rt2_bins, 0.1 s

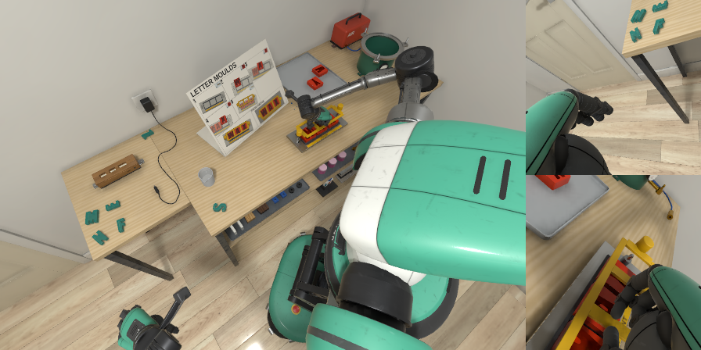R 275 -519 862, 0 0 -100, -48 -88 0, 3, tips 18 33 107, 19 58 108, 7 45 63, -10 42 56, -22 42 51. L 469 332 971, 0 0 -100, -100 0 0, 96, tips 15 12 123, 21 -106 124, 4 -106 125, -13 -107 122, -28 -104 102. Base. Camera 210 215 1713, 19 -44 -88, -93 -37 -1

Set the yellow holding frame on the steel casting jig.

0 128 128 127 126 127 126 255 128 128 128 128 128 128 128 128 128 128 128 128 128 128 128 128 128 128 128 128 128 0 128 128 128 128 128 128 128 128 128 128 128 128 128 128 128 128 128 128
